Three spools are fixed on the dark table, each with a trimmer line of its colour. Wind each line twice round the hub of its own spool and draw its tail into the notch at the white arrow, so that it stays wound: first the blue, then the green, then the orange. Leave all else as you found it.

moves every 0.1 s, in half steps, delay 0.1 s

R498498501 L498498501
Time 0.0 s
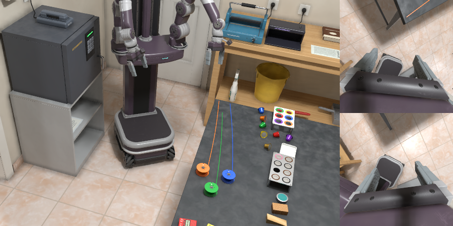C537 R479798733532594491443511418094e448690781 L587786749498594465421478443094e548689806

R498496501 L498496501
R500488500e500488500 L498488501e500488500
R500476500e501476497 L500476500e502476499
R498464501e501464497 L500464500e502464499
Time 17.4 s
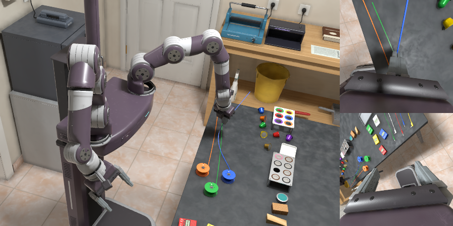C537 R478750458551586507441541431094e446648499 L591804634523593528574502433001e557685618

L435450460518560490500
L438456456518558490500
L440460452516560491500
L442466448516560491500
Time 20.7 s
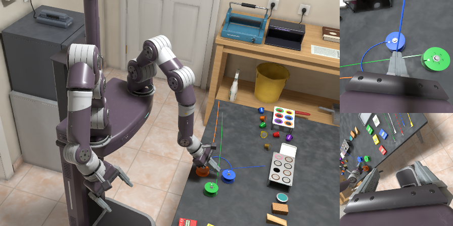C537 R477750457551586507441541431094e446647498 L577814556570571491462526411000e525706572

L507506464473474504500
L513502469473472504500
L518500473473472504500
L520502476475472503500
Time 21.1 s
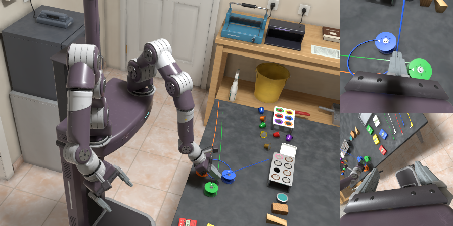C537 R477750457551586507441541431094e446647498 L579816547570571492482507402000e524709568

L524502478475470503500
L526500482477468502500
L530498487478468500500
L530500491480468499500
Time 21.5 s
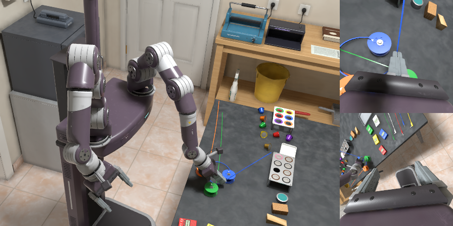C537 R477750457551586507441541431094e446647498 L584816542570571495504489401000e525712566

L534500496480468499500
L540500501481468501500
L548498506483466500500
L555496520485466496500
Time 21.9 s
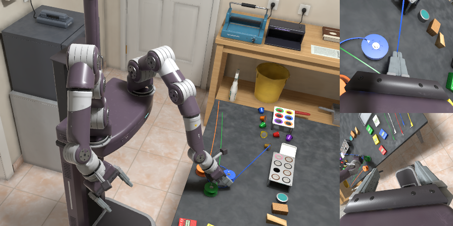C537 R477750457551586507441541431094e446647498 L591817541571571502527476407000e528715564

L558492538488466494500
L553486558497472492500
L541482574505478494500
L518484582510486498500
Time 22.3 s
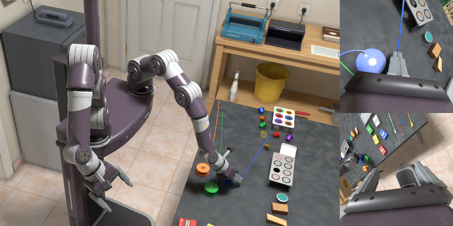C537 R477750457551586507441541431094e446647498 L603816548571569514547468417000e534718566

L497484587512488499500
L472484583513490501500
L460482579515494504500
L476488588517502510500
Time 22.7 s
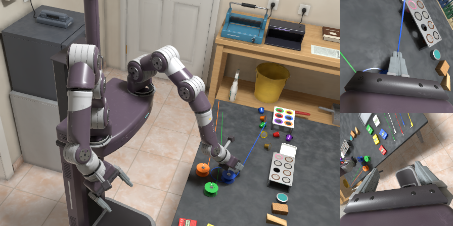C537 R477750457551586507441541431094e446647498 L603813564570567525554474420000e536713571

L499496600516510516500
L510502612514514517500
L509502615511516516500
L495504613509518516500
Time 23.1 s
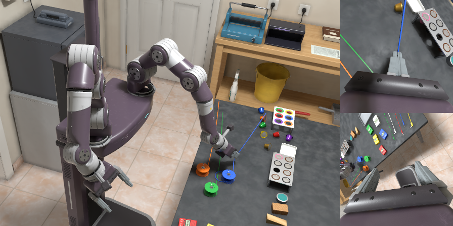C537 R477750457551586507441541431094e446647498 L602811584565570528551487415000e539707582

L474504603507518514500
L436502562508518512500
L403498518507518507500
L389496484506516505500
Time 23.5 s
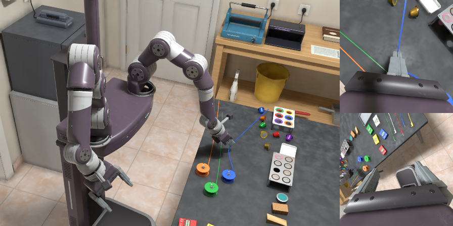C537 R478750458551586507441541431094e446647498 L596812603561576523539497408000e539703596

L395496471505514504500
L435498480504508502500
L474502494
hold
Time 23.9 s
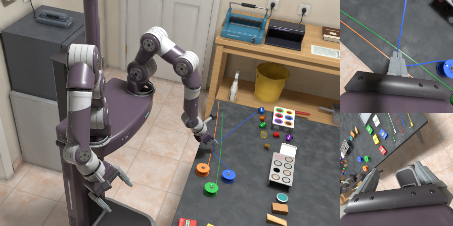C537 R477750457551586507441541431094e446647498 L577811599562576520530500405000e531699592

L499500503
hold
hold
L462488473503510501500
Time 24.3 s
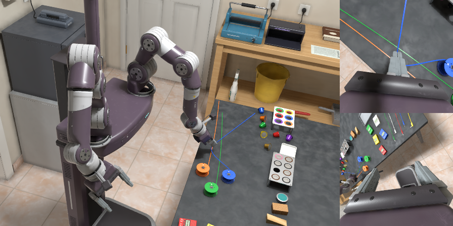C537 R478750457551586507441541431094e446647498 L577812599561576520530501405000e530699592

L427478441506520498500
L417474419507522495500
L426476410505518497500
L439482401502516496500
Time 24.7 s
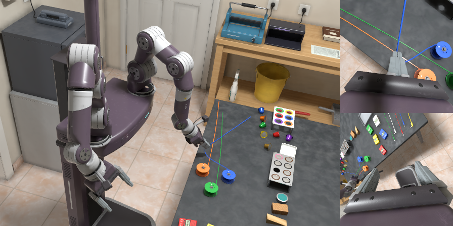C537 R477750458551586507441541431094e446647498 L565808589564575516521503402000e522696584

L450488396502512496500
L467494389497510495500
L481496384491510497500
L498500382486508497500
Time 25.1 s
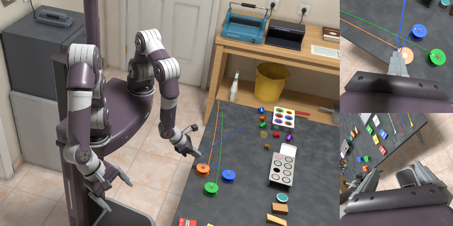C537 R477750457551586507441541431094e446647498 L555805567569572511512504401000e510695569

L516500382483508497500
L536500387483506500500
L555500396486504500500
L573500408486502500500
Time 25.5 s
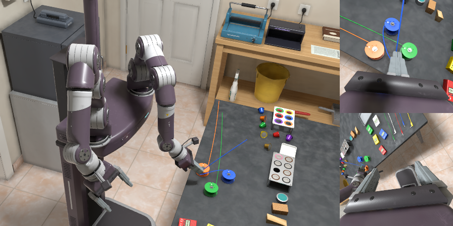C537 R477750457551586507441541431094e446647498 L558806543571570501507494400000e508699561

L586500421486500500500
L595514437486498500500
L601528452486498500500
L607534475488500501500
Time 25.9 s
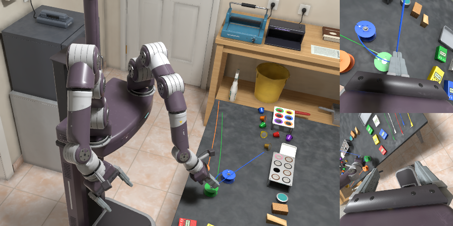C537 R477750457551586507441541431094e446647498 L575808526571571496508486401000e517706557

L609530500490502500500
L607526528492504498500
L600522553493502500500
L592514570
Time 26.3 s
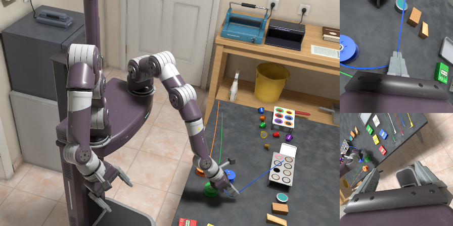C537 R477750457551586507441541431094e446647498 L597815525570571492508480402000e530718560

L585506584
L567502597498496501500
L546500609499492503500
L514498615501488502500
